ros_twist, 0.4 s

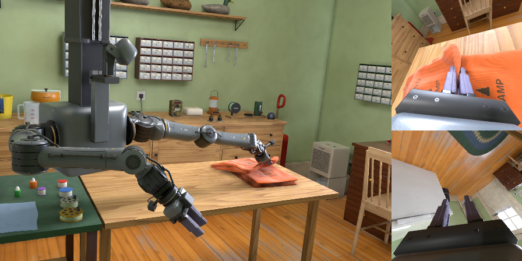R 671 14 178, 43 57 -70, -55 78 30, 37. L 157 1084 84, -9 82 -56, 81 -26 -52, 10. Base. Camera 1425 -764 692, -70 68 -20, 69 72 7

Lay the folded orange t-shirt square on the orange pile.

right_twist: {linear: {x: 0.000, y: 0.000, z: 0.000}, angular: {x: 0.00, y: 0.00, z: 0.00}}
right_gripper: {position: 0.037}
left_twist: {linear: {x: 0.029, y: -0.008, z: 0.000}, angular: {x: 0.00, y: 0.02, z: -0.02}}
left_gripper: {position: 0.005}
cmd_vel: {linear: {x: 0.000, y: 0.000}, angular: {z: 0.000}}
